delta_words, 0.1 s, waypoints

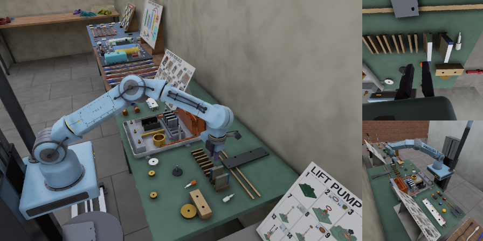R 118 650 678, -2 100 -1, 55 0 -84, 18. Base. Camera 772, -2 57 82, 100 3 0

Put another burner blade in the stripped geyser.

R right 12 down 16 near 22 cw 11 B500500500
